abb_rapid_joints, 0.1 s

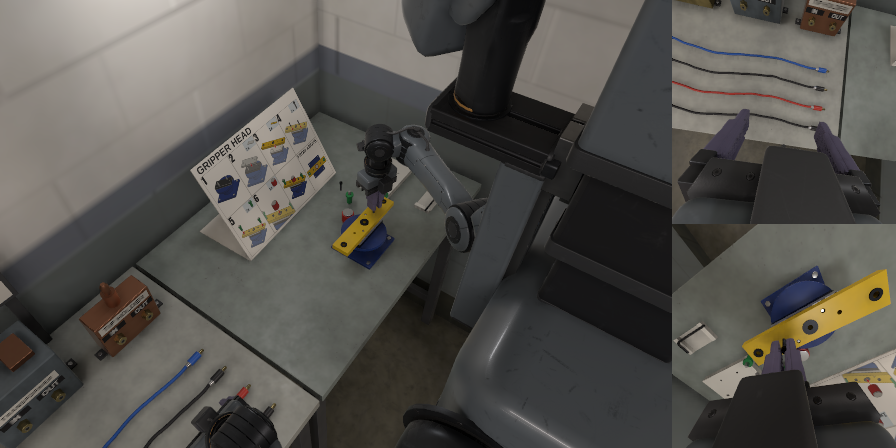R joints 27 14 33 61 -68 -94 -128, 509 -467 131, 0 0 -100, 33 94 0, 9. L joints -22 7 -7 136 10 -80 0, 399 237 255, 57 0 -82, 0 -100 0, 94. Torso joints 641. Base. Camera 57 343 1116, 38 -53 -76, -81 -58 0
T_ROB_R: MoveAbsJ [27.4,14.1,33.4,61.1,-68.0,-94.5,-128.3], vmax, fine, tool0;
T_ROB_R: g_MoveTo 8.7;
T_ROB_L: MoveAbsJ [-22.0,7.2,-6.7,136.5,9.6,-79.5,0.1], vmax, fine, tool0;
T_ROB_L: g_MoveTo 94.0;
Set_torso [641.2];
Set_base [0.0,0.0,0.0];

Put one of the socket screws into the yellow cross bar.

T_ROB_R: MoveAbsJ [27.1,14.6,32.3,60.5,-67.3,-93.2,-128.2], vmax, fine, tool0;
T_ROB_R: g_MoveTo 0.0;
